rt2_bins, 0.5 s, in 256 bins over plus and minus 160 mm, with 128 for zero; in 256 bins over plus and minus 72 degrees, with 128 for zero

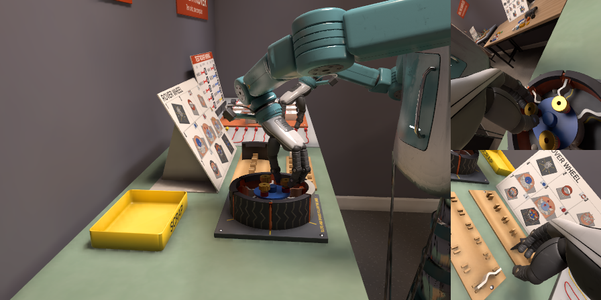R 381 -375 108, 0 0 -100, 94 34 0, 24, tips 15 27 124, 24 66 125, 6 66 125. L 402 51 80, 0 0 -100, 83 -56 0, 21, tips 15 -28 124, 24 -64 125, 7 -64 125. Base. Camera 421 888 387, 13 -95 -27, -99 -13 -2

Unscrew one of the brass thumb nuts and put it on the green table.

0 128 128 128 128 128 128 191 128 128 128 128 128 128 128 128 128 128 128 128 128 128 230 252 130 110 123 127 137 125 127 134 125 128 128 128
